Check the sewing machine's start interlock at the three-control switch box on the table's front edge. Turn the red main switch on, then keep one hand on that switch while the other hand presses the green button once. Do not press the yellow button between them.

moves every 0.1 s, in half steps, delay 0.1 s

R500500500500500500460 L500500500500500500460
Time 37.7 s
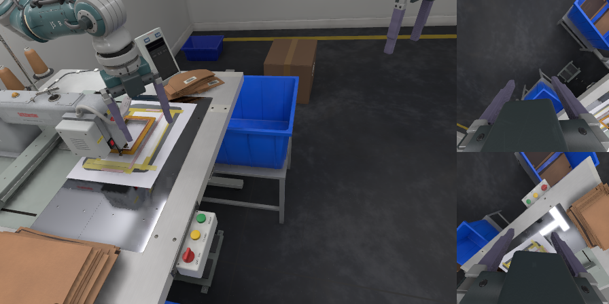C545 R444595366500600500416500446080e394538391 L587588414500600500416500446080e572529468

R500498496500502500460 L484500495498500501460
R502496490500506500460 L460498482494500505460
R504496482500512500460 L429498471491500509500
R505494475500516500460 L406496460489500514460
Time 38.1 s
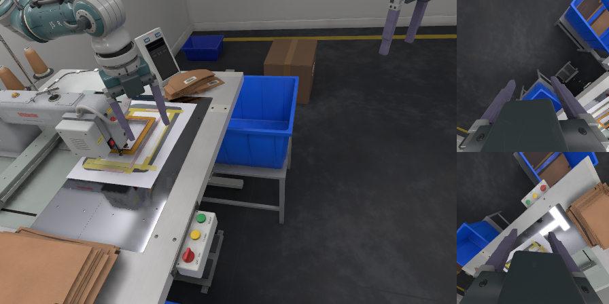C545 R444594364500600500414500448062e395538391 L582587412498600497416497446073e572529468

R503492471500520500460 L391496457488500515460
R503492471500520500500 L387496454486500516460
R506492472500518500500 L391496457486500516460
R505492470500518500500 L391494457486500516460
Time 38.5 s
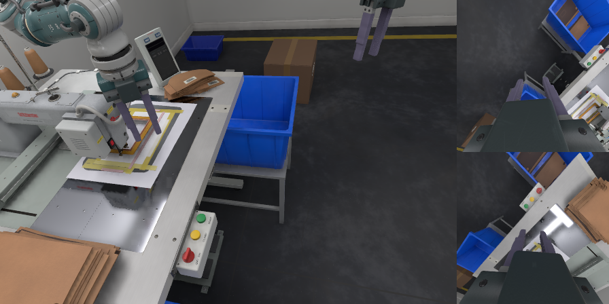C545 R445593359500600500408500460026e398539389 L561587403489599489417484447037e569533466

R505492470498520501500 L390494455486500516500
R503492471498520501500 L390496455486500516500
R506492472500518500500e512494485 L390496455486500516500
R506492472500518500500e512488483 L391494457486500516500e472518467
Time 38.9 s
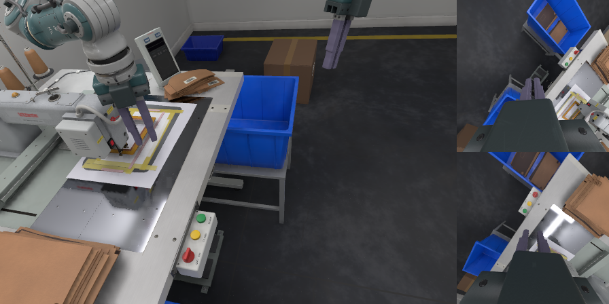C545 R446591353500600500404500473018e402540387 L539586394479595479419471449001e565538461

R505492470500518500500 L391494457486502516500
R505492470499520498500 L392492456486502516500
R503492471499520498500 L392494454486500516500
R503492471498518501500 L392494456486500516500
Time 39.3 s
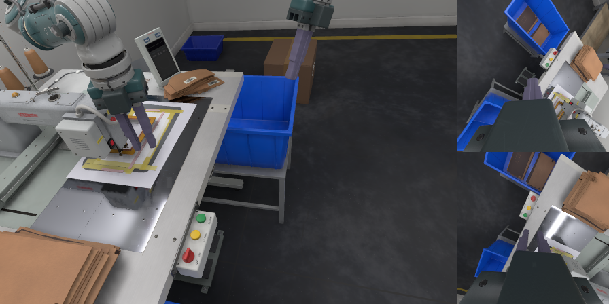C545 R447590347500600501401500486018e405539383 L517584385469590470422458453000e558542454

R506492472498518501500 L391494457486500516500
R506492472500518500500 L391492457485500514500
R505492470500520500500 L392492456485500514500
R505492470500518500500 L392492456485500514500
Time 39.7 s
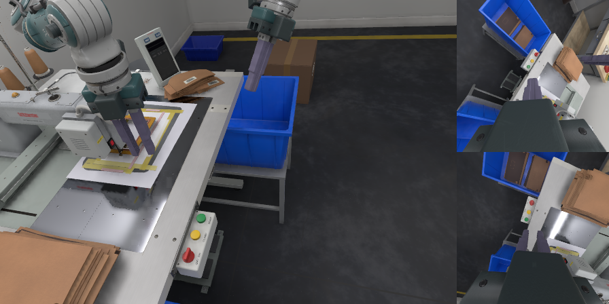C545 R448588342500600500400500499018e409539381 L495583376460583462427446458000e548547446

R506492472498518501500 L391494457486500516500
R504492473498518501500 L390492455486500516500
R504492473500518500500 L395492457485500514500
R504492473500518500500 L403494459487500513500
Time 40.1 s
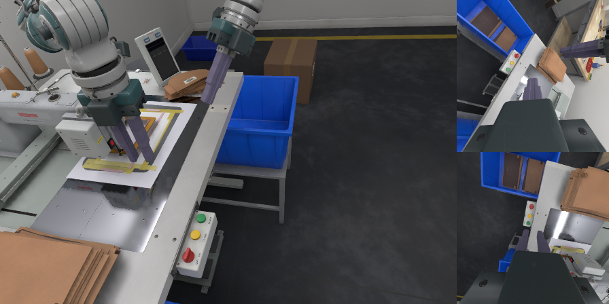C545 R449586336500600500401500511018e414538378 L473582367451575455434435464000e534549440

R504494478499516498500 L420494466488500511500
R504494485497510499500 L441496476491498509500
R502496490498506501500 L464498487
hold
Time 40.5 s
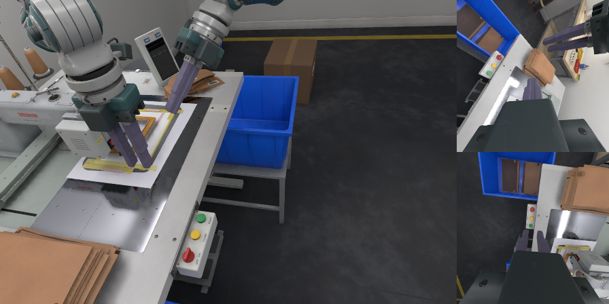C545 R450585332500600500402500521018e418536376 L458581361446568449439428468000e522549436

hold
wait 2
R500502500
R500506500 L500506500
R500512500e498512501 L500514500e505508497
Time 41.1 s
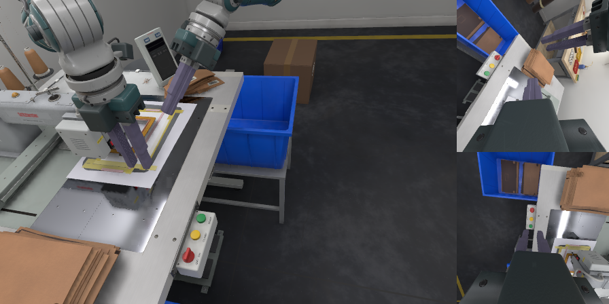C545 R450585332500600500402500521018e418536376 L457581360446567449439427468000e521549436

R500522500e497522499 L500522500e507520496
R500530500e499532498 L502530499e505530497
R500538500e500540500 L500536500e500538500
R500546500e501546502 L500546500e498544501
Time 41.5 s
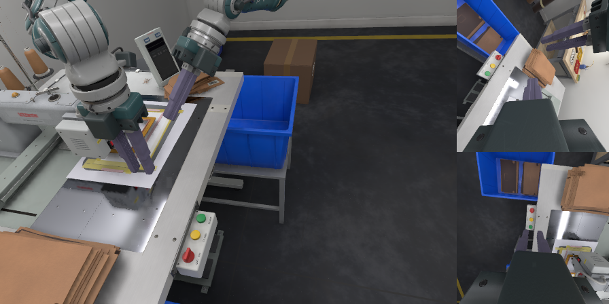C545 R450589332500600500402500521018e418540376 L457585360446567449439427468000e522552436

R501554502e499548503 L500554500e499548503
R500552500e499546503 L500554500e499548503
R500552500e498548501 L500552500e499548503
R500546500e500548500 L500546500e500546500
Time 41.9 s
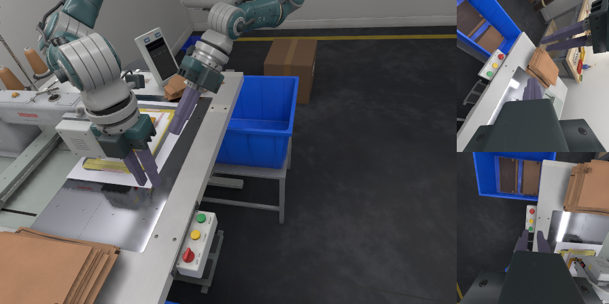C545 R450599332500600500402500521018e418549376 L457595360446567449439427468000e521561436

R500544500e500546500 L500544500e502546499
R500548500e500546500 L500548500e500546500
R500546500e500546500 L500546500e500546500
R500546500e500546500 L500546500e500546500
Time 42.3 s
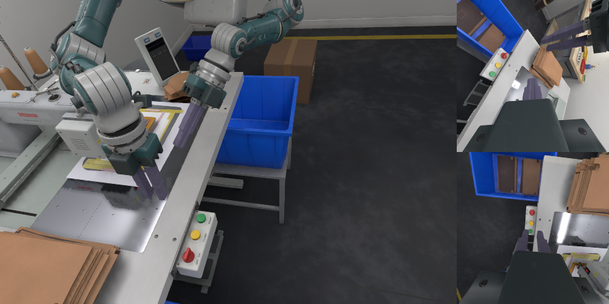C545 R450609332500600500402500521018e418559376 L457604360446567449439427468000e521571436

R500546500e500546500 L500546500e500546500
R500546500e500546500 L500546500e500546500
R500542500e500544500 L500542500e500544500
R499544498e500544500 L499544498e500546500
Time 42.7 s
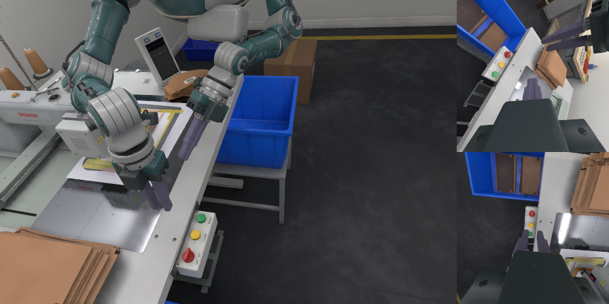C545 R450618332500600500402500521018e418568376 L457614360446567449439427468000e521580436

R500544500e500546500 L500544500e500546500
R500546500e500546500 L500546500e501546502
R500544500e500544500 L500544500e503544501
R500546500e500546500 L500546500e500546500
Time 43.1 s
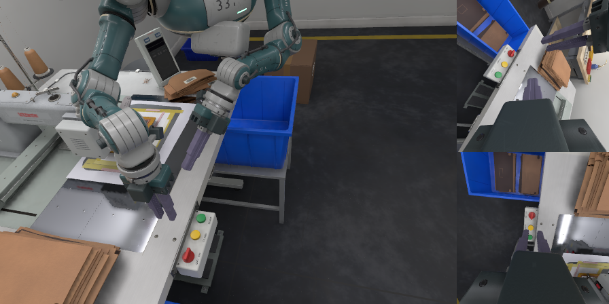C545 R450627332500600500402500521018e418577376 L457623360446567449439427468000e521589436

R500546500e500546500 L500546500e501548502
R500548500e500548500 L500548500e501548502
R500546500e500546500 L500546500e500546500
R500546500e500546500 L500546500e500546500
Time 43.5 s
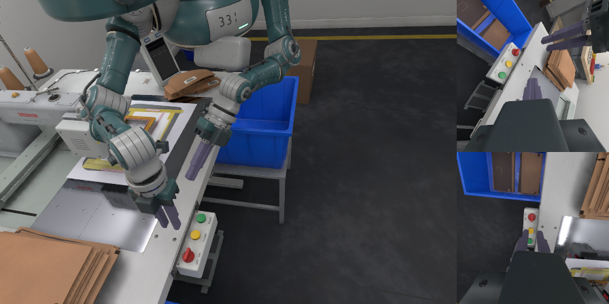C545 R450636332500600500402500521018e418586376 L457632360446567449439427468000e521598436

R500546500e500546500 L500546500e500546500
R500546500e500546500 L500546500e500546500
R500546500e500546500 L500546500e500546500
R500544500e500544500 L500544500e500546500
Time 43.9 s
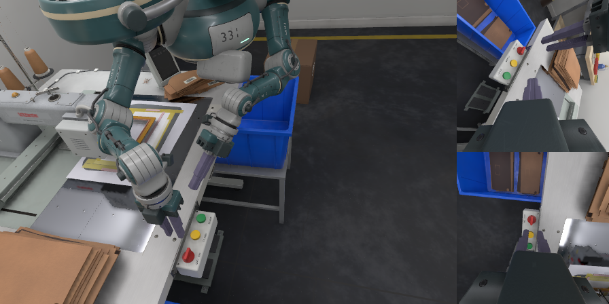C545 R450646332500600500402500521018e418596376 L457641360446567449439427468000e521608436

R500544500e500546500 L500544500e500546500
R500544500e500546500 L500544500e502546499
R500542500e500546500 L500540500e502546499
R500534500e499542498 L500534500e504542498
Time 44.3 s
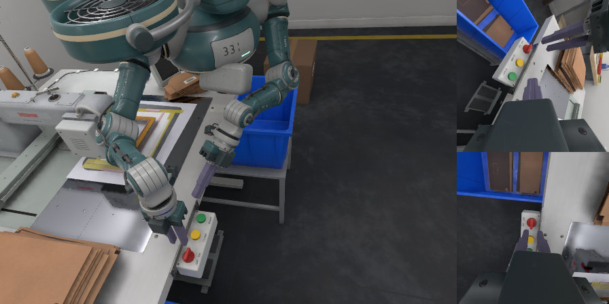C545 R450655332500600500402500521018e418605376 L457650360446567449439427468000e521617436

R500524500e499530498 L500524500e502532499
R500514500e500516500 L500516500e502518499
hold
hold
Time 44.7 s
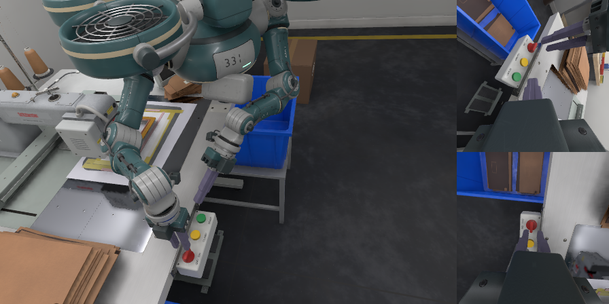C545 R450660332500600500402500521018e418611376 L457655360446567449439427468000e522623436

hold
hold
R502524499502500499500
R506544499
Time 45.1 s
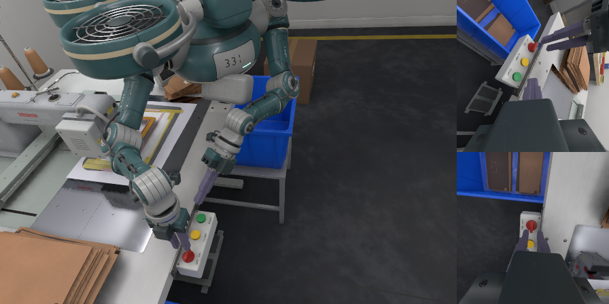C545 R450660332500600500402500521018e418611376 L457656360446567449439427468000e522623436

R504550500
R502542499
R499532498
R500524500
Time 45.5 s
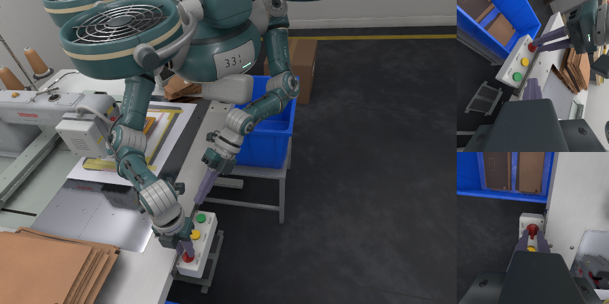C545 R451670332500600501402500521018e420614377 L457656360446567449439427468000e522623436

hold
R500506500
hold
R500500500500500500482
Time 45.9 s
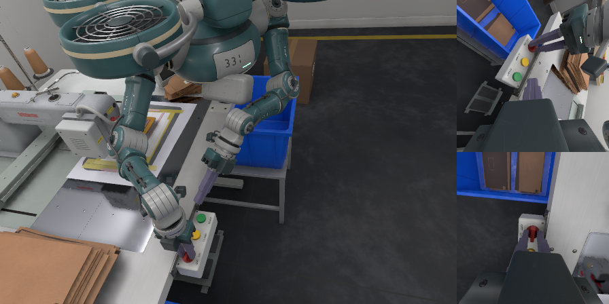C545 R451672332500600501402500522018e420615378 L457656360446567449439427468000e522623436

hold
hold
hold
hold
hold
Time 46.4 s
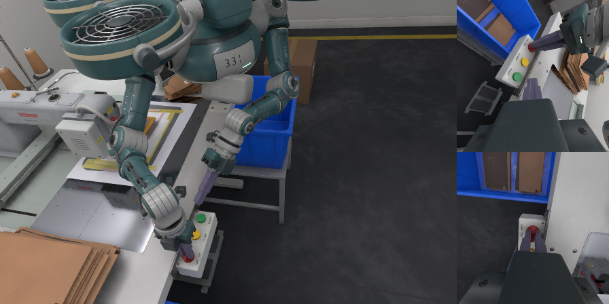C545 R451672332500600501402500522008e420615378 L457656360446567449439427468000e522623436

hold
Le515486490
Le528474484
Le529468481
R500500500500510500500 L499502498e520474486
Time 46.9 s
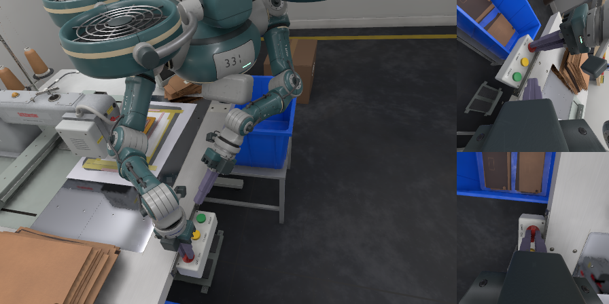C545 R451672332500600501402500522008e420615378 L457656360447567449439427468000e524621434

R500500500500530500500 L498508496e509484491
R500500500500558500500 L498516496500502500500e500492496
R500500500500586500500 L496522496e493500499
R500500500500604500500 L496524493e488504499
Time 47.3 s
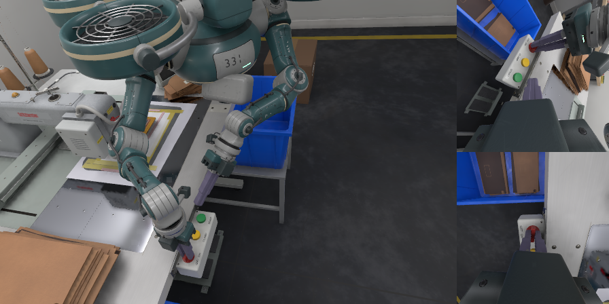C545 R451672332500600500408500540008e421615378 L457657360446567449439427468000e526617432

R500500500500612500500 L495526491498500501500e487506500
R500500500500614500500 L494526492
R500500500500614500500 L495524494
R500500500500602500500 L497520495
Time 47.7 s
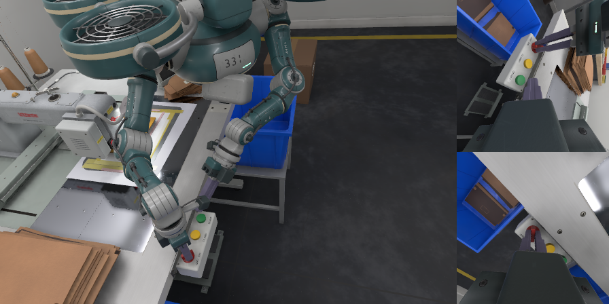C545 R451672332501600500460500592008e423618379 L456663358446567449439427469000e524618432

R498500501500584500500 L497516495
R498500501500558500500 L496510497
R498500501500528500500 L499506498
L500502500
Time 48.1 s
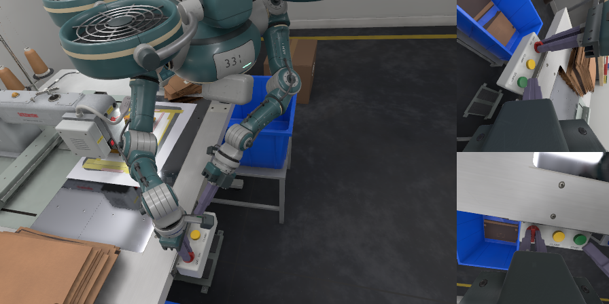C545 R451672331501600500518500598008e425620380 L456666357446566449439427470000e521618432

hold
hold
R498500501500500500500 L500512500
L500522500
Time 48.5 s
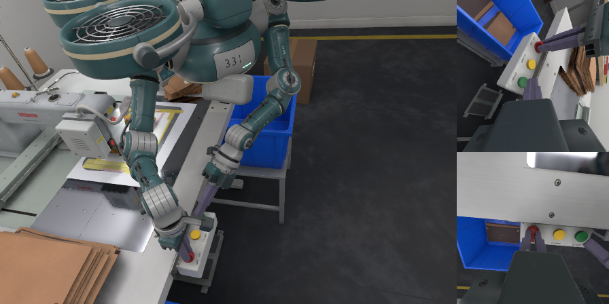C545 R451672331501600500522500598008e425620380 L456666357446567449439427470000e521619432

L498528501
L498526501
L498516501
hold
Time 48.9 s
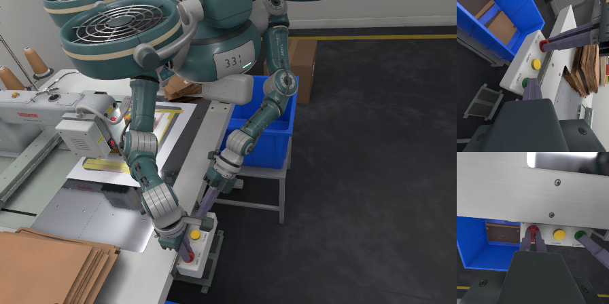C545 R451672331501600500522500598008e425620380 L456671357446566449439427470000e519620433

hold
L499490503
L499472503
L502454504
R498500501500500500522 L504442504
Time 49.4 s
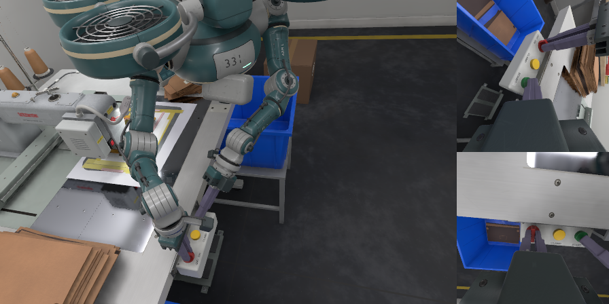C545 R451672331501600500522500598008e425620380 L456668357446567449439427469000e520619432

L509438509
R498500501500500500532 L511440512500500500530e534480492
L513442512
R500496500500500500540 L513442513500500500540
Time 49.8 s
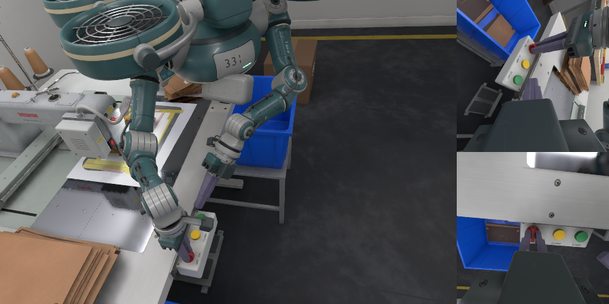C545 R451672332500600500522500598014e425620380 L457657359446567448439427469000e526617431

R502476499500500500532 L513444513500500500540
R502450499500500500540 L513450513500500500540
R500420500500500500539 L512456510500502500540
R500404500e486456473 L512462510500502500540
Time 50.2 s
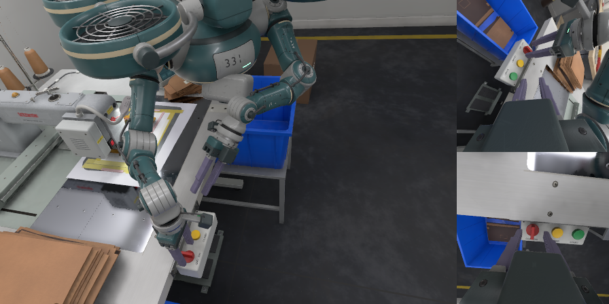C545 R451667332501600500522500598050e425619380 L460646362446567448439427469030e532613431

R502410499e476442470 L508468507500500500540
R497430499e473442473 L505474506501500502532
R498462501e484464486 L502486504
L501494502
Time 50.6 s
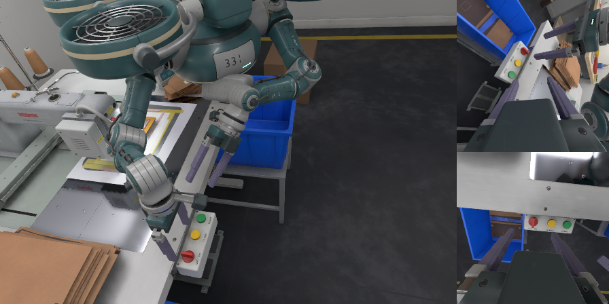C545 R451650331500600499522500598080e421610375 L462639363446566449439427470066e535611430

R501498502 L501500502
hold
hold
hold
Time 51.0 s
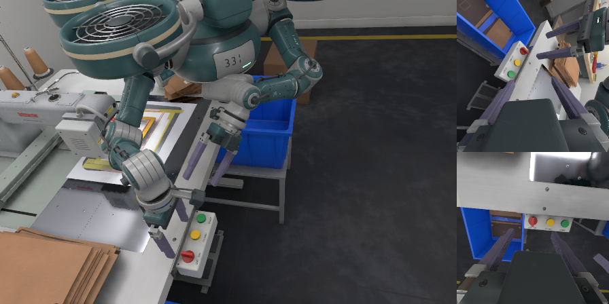C545 R451648332500600500522500598080e420608374 L462638363445566449439427470080e535611430

hold
hold
hold
hold
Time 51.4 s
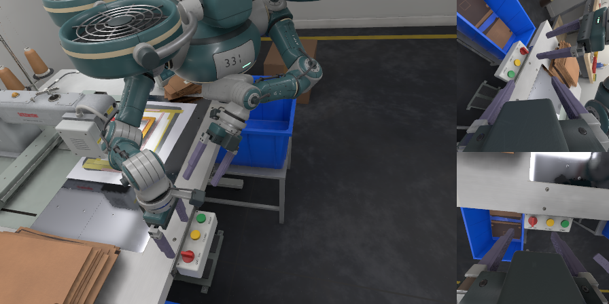C545 R450648332500600500522500598080e420608374 L462638363445566449439427470080e535611430

hold
hold
hold
hold
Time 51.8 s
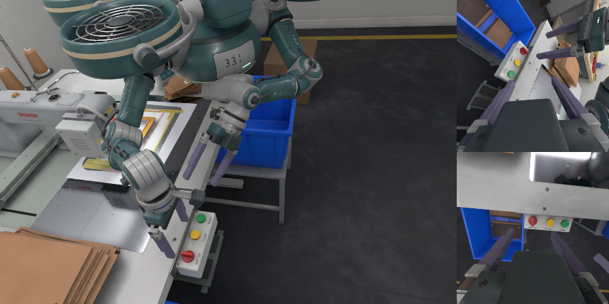C545 R450648332500600500522500598080e420608374 L462638363445566449439427470080e535611430

done
